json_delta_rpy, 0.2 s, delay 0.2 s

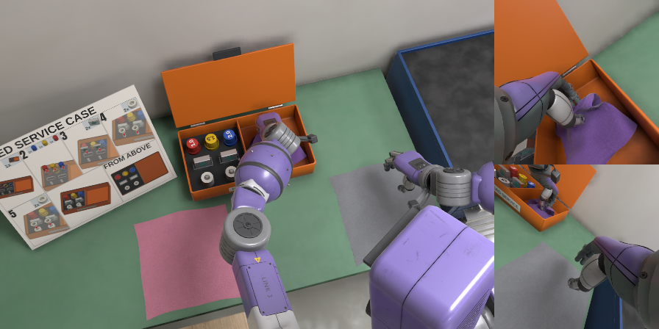R 394 -251 108, 2 0 -100, 100 2 2, 44, tips 15 29 124, 21 88 125, 4 88 125, -10 40 66. L 659 -28 31, 0 0 -100, -99 13 0, 22, tips 15 -28 124, 21 -65 125, 4 -66 125, -13 -66 122. Base. Camera 69 255 1300, 39 -13 -91, -38 -93 -3

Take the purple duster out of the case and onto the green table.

{"left": {"position": {"x": -3.4, "y": 1.0, "z": 28.5}, "rotation": {"roll": -0.1, "pitch": -0.7, "yaw": -0.5}, "grip": 0.24}}
